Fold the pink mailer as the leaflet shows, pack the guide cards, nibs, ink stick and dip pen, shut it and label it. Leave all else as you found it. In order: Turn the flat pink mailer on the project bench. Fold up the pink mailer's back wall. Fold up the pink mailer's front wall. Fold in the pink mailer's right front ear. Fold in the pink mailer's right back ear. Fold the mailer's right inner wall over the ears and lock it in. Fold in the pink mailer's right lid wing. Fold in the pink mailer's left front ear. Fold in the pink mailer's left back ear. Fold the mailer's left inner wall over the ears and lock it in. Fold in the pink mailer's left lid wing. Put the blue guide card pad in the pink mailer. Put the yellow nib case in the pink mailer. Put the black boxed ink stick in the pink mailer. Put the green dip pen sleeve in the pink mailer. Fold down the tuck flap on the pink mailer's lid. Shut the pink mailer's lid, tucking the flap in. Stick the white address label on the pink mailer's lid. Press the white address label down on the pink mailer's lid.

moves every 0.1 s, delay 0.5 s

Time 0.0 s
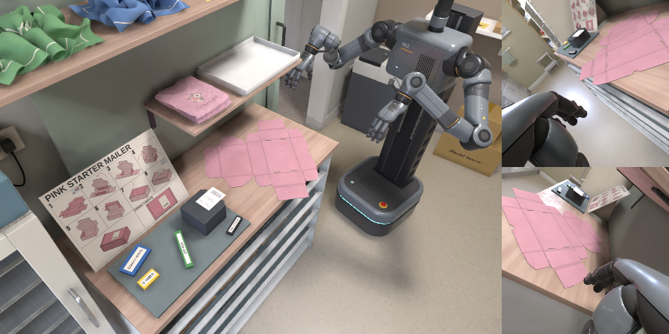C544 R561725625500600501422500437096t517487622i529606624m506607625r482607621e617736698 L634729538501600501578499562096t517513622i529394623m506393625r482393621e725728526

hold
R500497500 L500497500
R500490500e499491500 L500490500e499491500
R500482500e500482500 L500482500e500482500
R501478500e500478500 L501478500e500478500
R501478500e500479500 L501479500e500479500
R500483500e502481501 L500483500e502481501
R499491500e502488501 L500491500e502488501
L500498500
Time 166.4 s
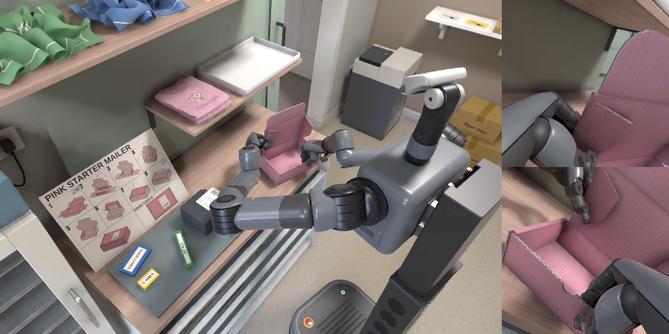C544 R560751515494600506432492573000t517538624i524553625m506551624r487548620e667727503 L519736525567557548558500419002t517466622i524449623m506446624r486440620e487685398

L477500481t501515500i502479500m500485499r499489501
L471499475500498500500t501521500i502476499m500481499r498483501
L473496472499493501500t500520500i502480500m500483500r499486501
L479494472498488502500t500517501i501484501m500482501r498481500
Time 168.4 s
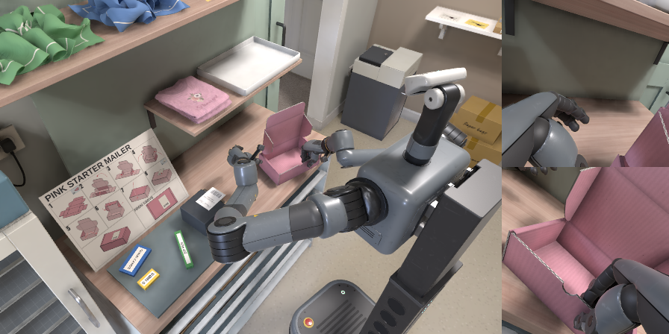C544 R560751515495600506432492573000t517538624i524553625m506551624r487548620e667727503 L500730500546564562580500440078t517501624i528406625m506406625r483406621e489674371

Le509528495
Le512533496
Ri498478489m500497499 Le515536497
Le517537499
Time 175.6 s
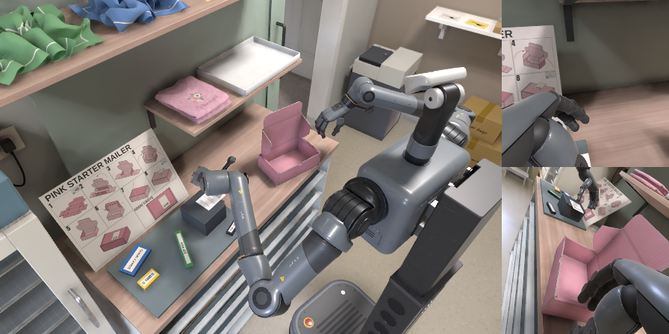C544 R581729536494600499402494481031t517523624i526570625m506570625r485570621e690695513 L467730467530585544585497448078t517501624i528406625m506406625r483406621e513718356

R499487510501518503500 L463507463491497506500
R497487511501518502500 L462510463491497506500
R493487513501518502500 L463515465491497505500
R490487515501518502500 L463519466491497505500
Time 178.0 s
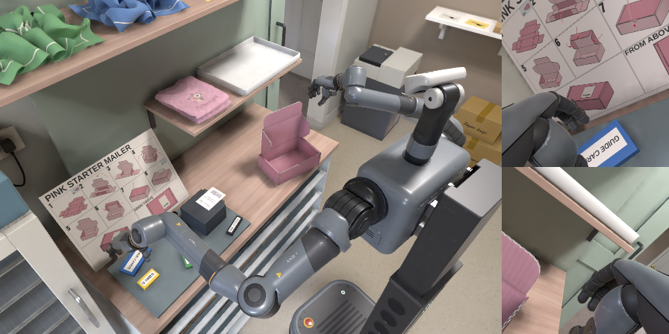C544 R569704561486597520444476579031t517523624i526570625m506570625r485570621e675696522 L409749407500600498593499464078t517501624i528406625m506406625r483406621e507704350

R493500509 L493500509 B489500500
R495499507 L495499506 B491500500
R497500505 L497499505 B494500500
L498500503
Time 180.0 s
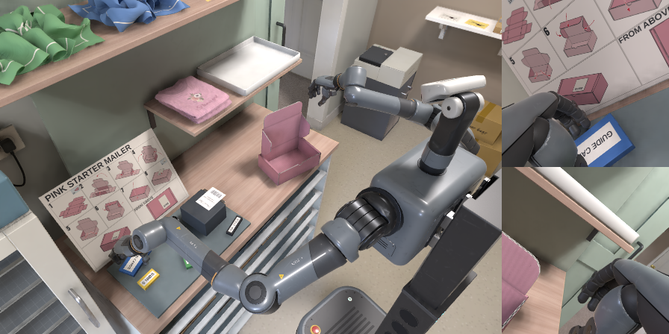C544 R569704560486597520444476579031t517523624i526570625m506570625r485570621e674697516 L408757407499600498593500463059t517492624i527416625m506417625r484416621e508706353

Lm500503499r500503499
Lt501486499i499507499m500504499
Lt501485499i499507499m500505500r500502500
hold
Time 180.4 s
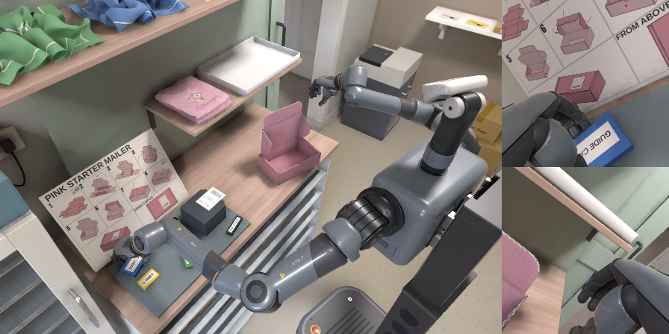C544 R570704560486597520444476579031t517523624i526570625m506570625r485570621e674697516 L408758408499600498593500463054t516491624i527420625m506419625r485422621e508707354

hold
Li499507499
hold
L500501500
L504486502
L507470504
L506474502500501501500
L503489500500501500500
L501498500
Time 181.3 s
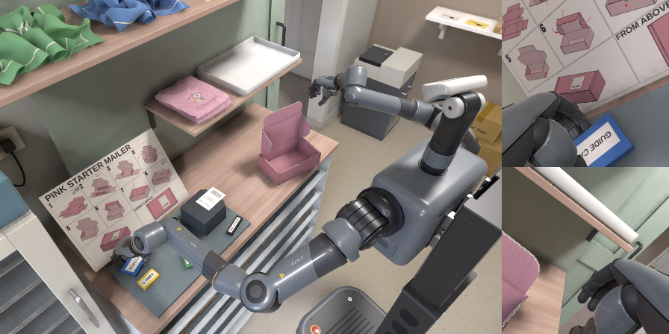C544 R569704560486597520444476579031t517523624i526570625m506570625r485570621e674697516 L408758408500600498593500463051t516491624i526422624m506423625r485423621e508707354

hold
L502499502
L520491509500502500500
L538482517500504500500
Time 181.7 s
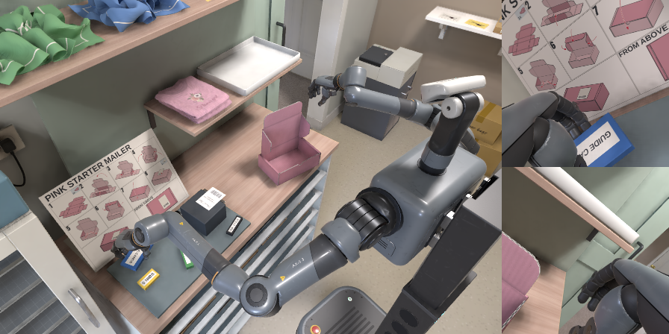C544 R569704560486597520444476579031t517523624i526570625m506570625r485570621e674697516 L410750409499600498593500463051t516490624i526422624m506422625r485423621e508705351

L546479521500505500500
L547480522500505500500
L547482522500505500500e508497486
L547483523500506499500
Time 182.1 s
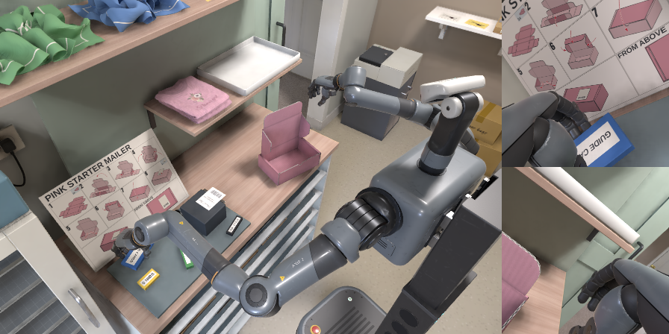C544 R569704561486597520444476579031t517523624i526570625m506570625r485570621e674697516 L410750409500600498593500463051t516490624i526422624m506422625r485423621e508705351

L547484524500506499500
L547486525500506499500
L547489527500506499500
L547491528500505500500
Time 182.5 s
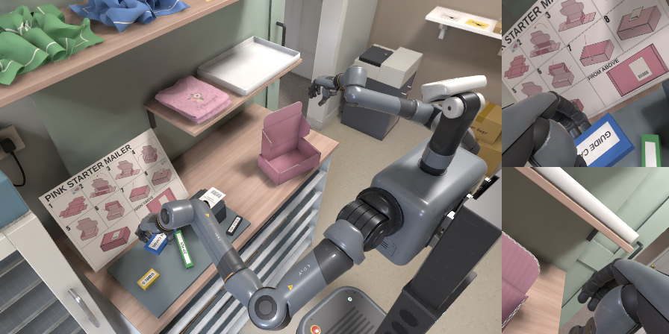C544 R569704560486597520444476579031t517523624i526570625m506570625r485570621e674697516 L431741419499600499590501456051t516490624i526422624m506422625r485423621e513705343

L547495529500505500500
L546497530500506499500
L546498530500506499500e492502514
L546499531500506500500
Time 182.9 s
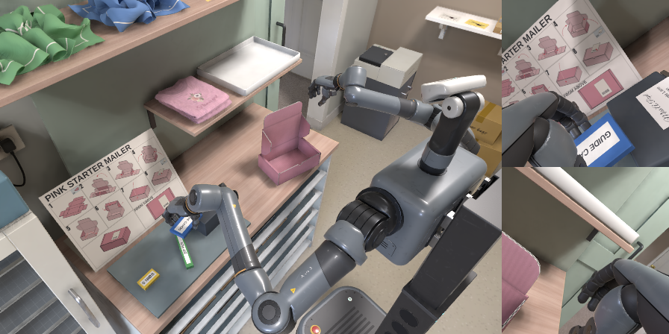C544 R569704560486597520444476579031t517523624i526570625m506570625r485570621e674697516 L451734430499600498585500448051t516490624i526422624m506422625r485423621e515705340

L545500531500506500500
L545500531500506499500
L545499531501506499500
L544500530501505499500
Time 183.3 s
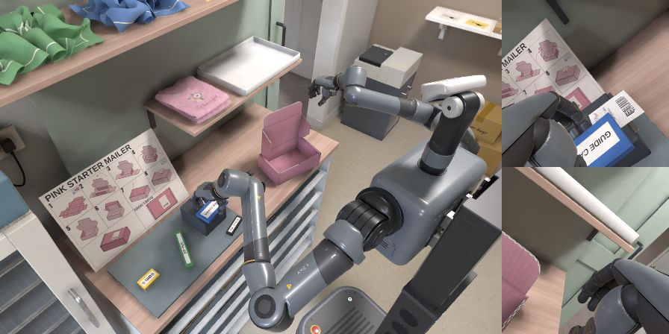C544 R569704560486597520444476579031t517523624i526570625m506570625r485570621e674697516 L469732442499600498582500442051t516490624i526422624m506422625r485423621e514707343

L545501531500505500500
L544501532500506500500
L543502533500506499500
L543504534500506499500
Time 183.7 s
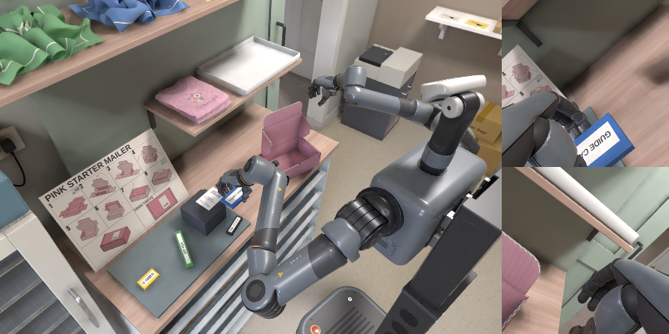C544 R569704560486597520444476579031t517523624i526570625m506570625r485570621e674697516 L491732458499600498575500434051t516490624i526422624m506422625r485423621e510709353

L542504535500506500500e504507544
L541505535500505500500t501485499i500507500m500505499e506505544
L540506536500505499500e510505543
L540506537501506499500e513504543
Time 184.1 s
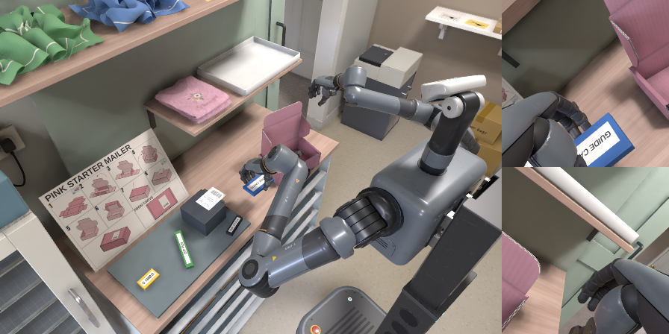C544 R569704560486597520444476579031t517523624i526570625m506570625r485570621e674697516 L511733472498600499570500428051t516490624i526422624m506422625r485423621e508714369

L540506537501506500500
L537507537501505500500
L526508541500504500500
L511510543500503499500
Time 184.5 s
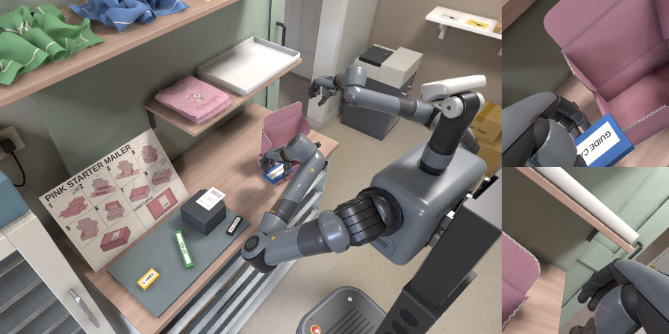C544 R569704560486597520444476579031t517523624i526570625m506570625r485570621e674697516 L529735488498600498563500423051t516490624i526422625m506422625r485423621e509718389

L498519537
L491529528
L491535517e503502501
L493536508
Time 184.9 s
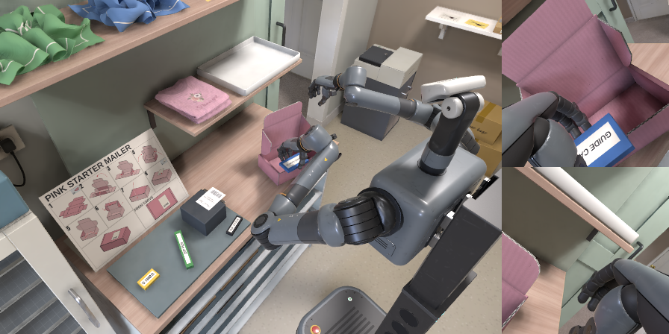C544 R569704561486597520444476579031t517523624i526570625m506570625r485570621e674697516 L543738503498600499558500418051t516490624i526422625m506422625r485423621e516719408

L496532502501500500500
L498524500
L499514499
hold
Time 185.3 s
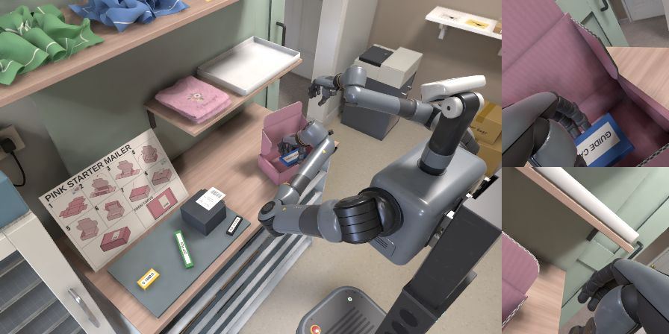C544 R569704561486597520444476579031t517523624i526570625m506570625r485570621e674697516 L545748520499600498555499417051t516490624i526422625m506422625r485423621e521717419

hold
hold
Lt500492500i500504500m500503500r500501500
Lt500499500i500499500m500501500r500500501
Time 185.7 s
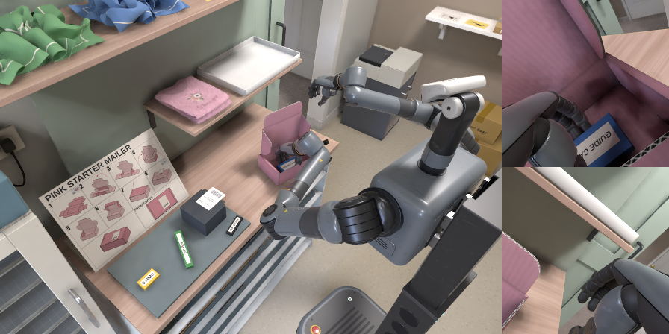C544 R569704561486597520444476579031t517523624i526570625m506570625r485570621e674697516 L543760521498600499555500417051t516490624i526423625m506423625r485423621e523720418

Lt500501500m500499500r500499500
Lt500501500i500498500m500498500r500498500
Lt500502500i500497500m500497500r500497499
Lt500503500i500496500m500497500r500497500
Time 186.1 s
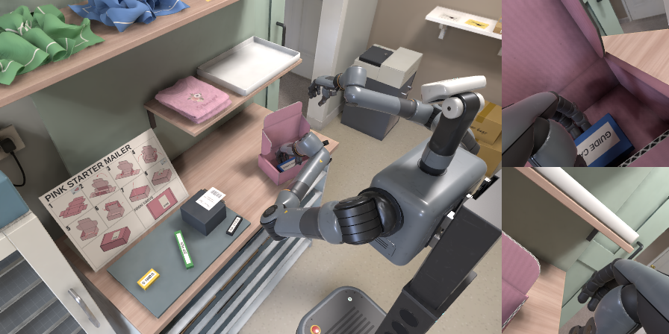C544 R569704560486597520444476579031t517523624i526570625m506570625r485570621e674697516 L543760521499600499555500417051t516490624i526422625m506422625r485423621e523720417

Lt500504500i500495500m500496500r500497500
Lt500505500m500496500
Li500496500
Lt500503500r500499500
Lt501500500i500496500m500497500r500497500
L499501499t501499500i500499500m500499500
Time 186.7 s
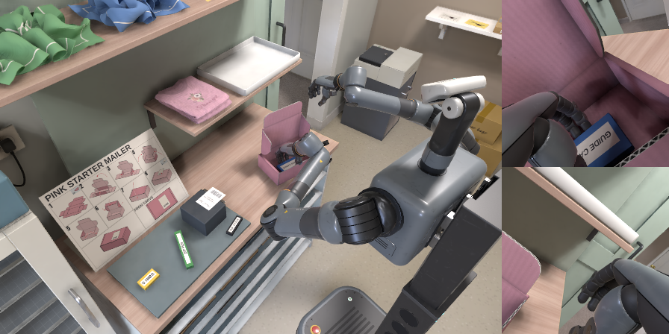C544 R569704560486597520444476579031t517523624i526570625m506570625r485570621e674697516 L543760521499600499555500417057t516493624i527419625m506419625r484419621e523720417

L499500499t501493500i500503500m500501500
L499498499t501486500i499508500m500504500
L500486499t501481499i499511499m500505499
L501468498t500502500i500497500m500498500
L504458493i500495500m500496500
L508457484t500506499i500495500m500496500e492492500
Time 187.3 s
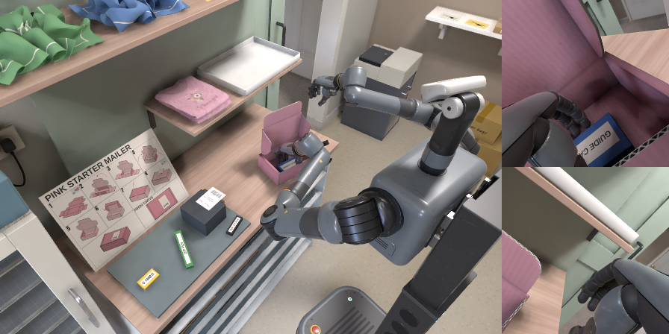C544 R569704560486597520444476579031t517523624i526570625m506570625r485570621e674697516 L543760521499600499555500417064t516496624i527415625m506416625r484416621e523720417

L507465471t500503500i500498500m500499500e489496490
L502478459t500501500
L488488454500498500500t500499500i500501500
L472492457499497500500
